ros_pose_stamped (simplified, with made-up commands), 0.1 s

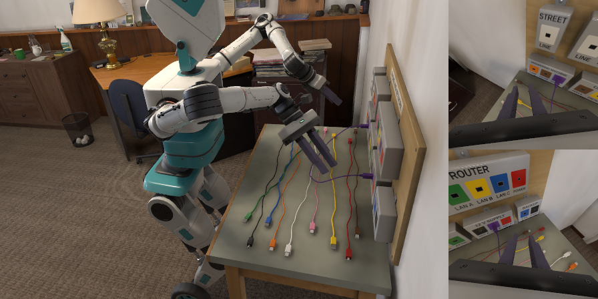R 561 -232 188, 62 -33 -71, -56 -82 -11, 30. L 573 242 189, 61 34 -72, 56 -82 9, 28. Base. Camera 562 -1076 769, -30 80 -52, 95 29 -11
right_pose: {position: {x: 0.5606, y: -0.2315, z: 0.1881}, orientation: {x: 0.878, y: -0.294, z: 0.372, w: 0.065}}
right_gripper: {position: 0.0298}
left_pose: {position: {x: 0.5735, y: 0.2417, z: 0.1886}, orientation: {x: -0.881, y: -0.288, z: -0.369, w: 0.072}}
left_gripper: {position: 0.0278}
base: {forward: 0.0000, left: 0.0000, turn_left: 0.000}

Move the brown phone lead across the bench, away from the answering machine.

right_pose: {position: {x: 0.5453, y: -0.2465, z: 0.1851}, orientation: {x: 0.849, y: -0.367, z: 0.372, w: 0.081}}
left_pose: {position: {x: 0.5593, y: 0.2609, z: 0.1846}, orientation: {x: -0.855, y: -0.359, z: -0.361, w: 0.093}}
